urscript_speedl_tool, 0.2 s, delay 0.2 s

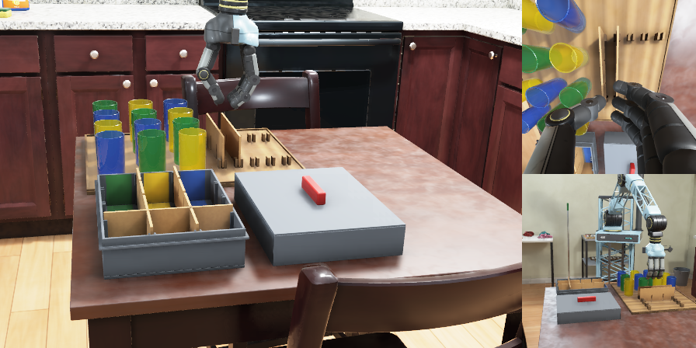R -63 334 1458, -5 100 -1, 98 5 18, 9, tips 0 -17 175, 30 15 178, 0 15 178, -30 15 178. Camera 1247, 1 33 94, 100 -3 0

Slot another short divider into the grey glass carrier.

speedl(in_tool([0.041, 0.017, 0.053, -0.01, -0.03, -0.03]), a=5)
rq_move(239)
set_thumb([0.000, 0.000, 0.000])
set_index([0.000, 0.000, 0.000])
set_middle([0.000, 0.000, 0.000])
set_ring([0.000, 0.000, 0.000])
